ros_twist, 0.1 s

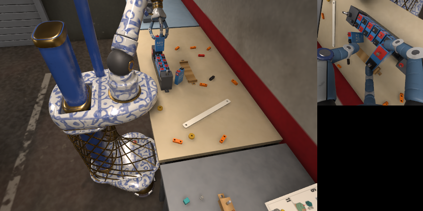R 302 337 1071, 0 -61 -79, 0 79 -61, 55, tips 0 -31 145, 34 17 146, -33 17 146. Base. Camera 80 -659 1607, 15 64 -75, 98 -19 3

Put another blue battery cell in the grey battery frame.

twist: {linear: {x: 0.000, y: 0.001, z: -0.025}, angular: {x: 0.00, y: 0.00, z: 0.00}}
gripper: {position: 0.041}
thumb: {thumb_x: 0.000, thumb_y: 0.000, thumb_z: 0.000}
index: {index_x: 0.000, index_y: 0.000, index_z: 0.000}
middle: {middle_x: 0.000, middle_y: 0.000, middle_z: 0.000}
cmd_vel: {linear: {x: 0.000, y: 0.000}, angular: {z: 0.00}}
